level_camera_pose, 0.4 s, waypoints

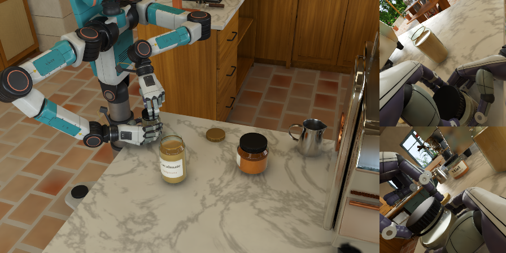R -171 855 1240, 62 16 77, 78 0 -62, 63, tips 15 7 123, 21 86 123, 4 85 123, -13 86 120, -27 83 106. L -174 807 1240, 0 100 0, -41 0 91, 53, tips 15 -13 122, 24 -82 123, 6 -81 123, -8 -31 75, -18 -31 67. Camera 909, -2 58 82, 100 4 0
R457714560562516577578500438063t500500500i500500500m500500500r500500500l500500500 L456702560500600500459500591053t500500500i500500500m500500500r500500500l500500500

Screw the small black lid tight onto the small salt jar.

R457714560562516577578500438048t500535491i500479499m500488498r500495500l500499501 L457703560499600500521500598037t504455483i498526496m499528491r500501494l501501494
